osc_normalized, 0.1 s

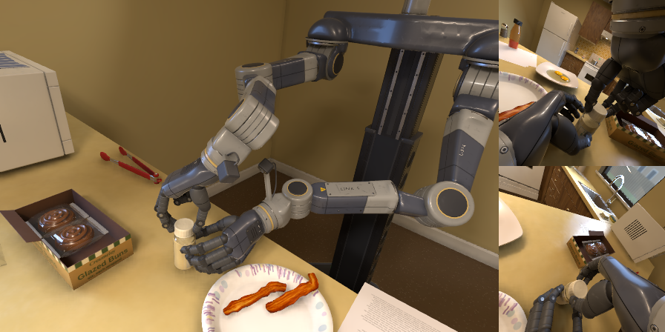R 697 -114 1013, 0 -1 -100, 64 -77 1, 30, tips 20 24 124, 23 70 125, 6 69 125, -10 43 56, -22 42 51. L 687 -102 969, 56 -74 -38, -82 -57 -11, 39, tips 14 -22 123, 22 -78 125, 4 -73 124, -12 -72 121, -28 -76 110. Camera 964 262 1380, -68 -57 -46, -67 74 6

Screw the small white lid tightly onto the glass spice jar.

[0.002, -0.004, -0.002, 0.000, 0.000, 0.000, 0.69, 0.000, 0.000, 0.000, 0.000, 0.000, 0.000, 0.000, 0.000, 0.000, 0.000, 0.000, 0.000, 0.000, 0.000, 0.000, 0.000, 0.000, 0.000, 0.000, 0.000, 0.000, -0.36, 0.000, 0.000, 0.000, -0.005, 0.019, 0.000, 0.000, 0.000, 0.000, 0.000, -0.027, 0.001, 0.000, 0.000, 0.000]
